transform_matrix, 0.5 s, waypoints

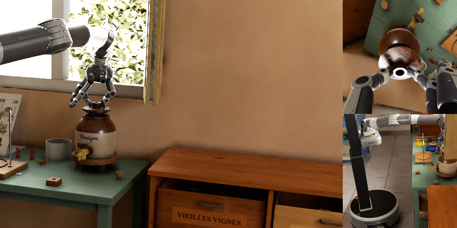R 703 -433 1007, 25 7 -97, -18 98 3, 29, tips 0 -27 175, 30 105 172, 0 25 177, -30 97 176. Camera -1320 -562 1320, 98 -9 -17, -8 -99 6
matrix: -0.951 -0.184 0.249 0.703 -0.171 0.983 0.072 -0.433 -0.258 0.026 -0.966 1.007; gripper: 0.029; thumb: 0.000 -0.027 0.175; index: 0.030 0.105 0.172; middle: 0.000 0.025 0.177; ring: -0.030 0.097 0.176

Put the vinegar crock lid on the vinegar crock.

matrix: -0.950 -0.184 0.253 0.703 -0.169 0.982 0.079 -0.434 -0.264 0.032 -0.964 0.999; gripper: 0.014; thumb: 0.000 -0.007 0.168; index: 0.030 0.108 0.170; middle: 0.000 -0.006 0.165
